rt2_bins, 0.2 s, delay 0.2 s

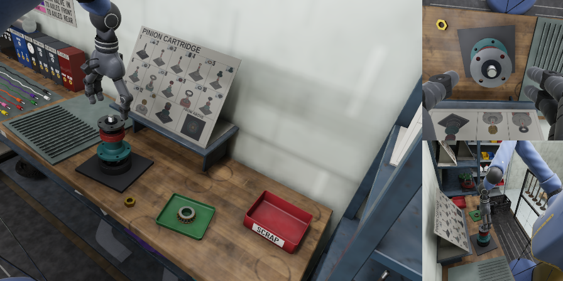R 549 129 261, -4 5 -100, -59 80 7, 100, tips 0 -62 177, 15 60 178, -15 60 178. Base. Camera 528 -716 744, 33 74 -59, 94 -33 11

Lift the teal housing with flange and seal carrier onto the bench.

0 129 128 102 128 128 128 87 128 128 128 128 128 128 128 128 128 128 128 128
